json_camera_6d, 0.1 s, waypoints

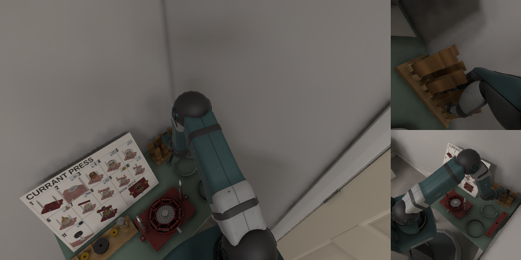R -131 82 1043, 11 29 95, -70 -65 29, 28, tips 15 26 124, 21 69 125, 4 68 125. Base. Camera 875, 0 -69 -72
{"arm": {"position": [-0.131, 0.082, 1.043], "rotation": [-0.705, 0.697, -0.133, -0.701, -0.654, 0.285], "gripper": 0.028, "thumb": [0.015, 0.026, 0.124], "index": [0.021, 0.069, 0.125], "middle": [0.004, 0.068, 0.125]}, "base": [0.000, 0.000, 0.000]}

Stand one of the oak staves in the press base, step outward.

{"arm": {"position": [-0.131, 0.082, 1.043], "rotation": [-0.699, 0.702, -0.140, -0.706, -0.645, 0.293], "gripper": 0.023, "thumb": [0.015, 0.030, 0.124], "index": [0.021, 0.065, 0.125], "middle": [0.004, 0.063, 0.125]}, "base": [0.000, 0.000, 0.000]}
